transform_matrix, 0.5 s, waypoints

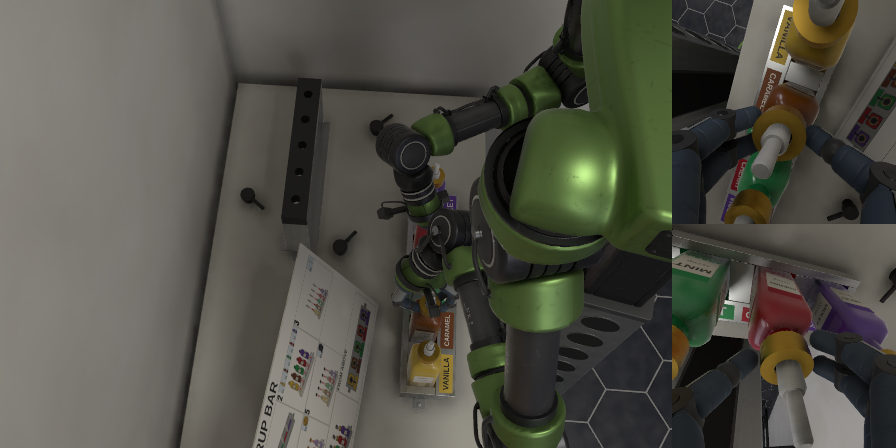R 199 -33 186, -17 -23 -96, 52 -85 11, 41, tips 0 -29 145, 12 28 147, -12 29 147. L 165 137 193, -21 8 -97, 89 43 -16, 31, tips 0 23 144, 12 -25 146, -12 -24 146. Base. Camera 176 617 1548, 13 -39 -91, -96 -29 -1
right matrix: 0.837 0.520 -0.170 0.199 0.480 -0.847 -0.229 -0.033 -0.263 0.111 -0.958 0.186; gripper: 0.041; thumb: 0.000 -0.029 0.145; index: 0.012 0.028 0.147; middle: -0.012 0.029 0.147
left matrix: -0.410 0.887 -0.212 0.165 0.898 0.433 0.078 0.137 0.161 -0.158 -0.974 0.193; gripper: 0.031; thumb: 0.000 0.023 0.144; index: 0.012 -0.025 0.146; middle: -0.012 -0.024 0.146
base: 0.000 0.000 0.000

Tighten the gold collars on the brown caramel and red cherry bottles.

right matrix: 0.561 0.824 -0.075 0.198 0.779 -0.556 -0.288 -0.033 -0.279 0.103 -0.955 0.186; index: 0.012 0.029 0.147
left matrix: 0.597 0.802 -0.033 0.164 0.787 -0.577 0.218 0.135 0.156 -0.156 -0.975 0.192; gripper: 0.015; thumb: 0.000 0.008 0.139; index: 0.012 -0.010 0.142; middle: -0.012 -0.012 0.143
